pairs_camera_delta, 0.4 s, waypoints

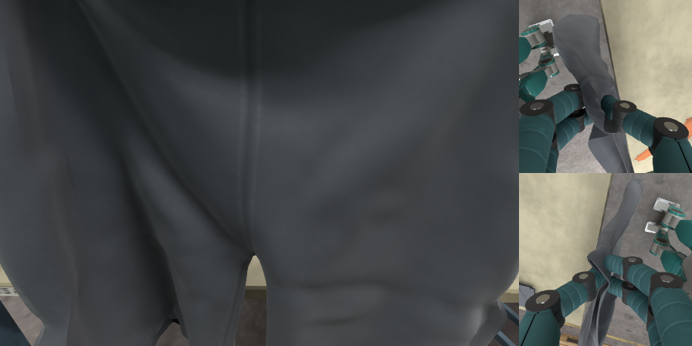R 186 -154 112, -21 87 45, 25 49 -84, 0, tips 0 -7 146, 12 6 148, -12 5 147. L -127 -155 113, 20 87 45, 26 -49 83, 0, tips 0 2 141, 12 -8 145, -12 -8 145. Base. Head 0 20. Camera 281, 0 -94 -34

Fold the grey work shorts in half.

R: position x=-1 y=+36 z=+32 rotation rx=-1.9 ry=+0.9 rz=+0.8 thumb thumb_x=+0 thumb_y=+34 thumb_z=-22 index index_x=+0 index_y=-27 index_z=-16 middle middle_x=+0 middle_y=-24 middle_z=-15 | L: position x=-2 y=+38 z=+32 rotation rx=-2.5 ry=-1.5 rz=-1.0 grip=+1 thumb thumb_x=+0 thumb_y=-20 thumb_z=-13 index index_x=+0 index_y=+19 index_z=-10 middle middle_x=+0 middle_y=+20 middle_z=-10 | base forward=+0 left=+0 turn_left=+0.0
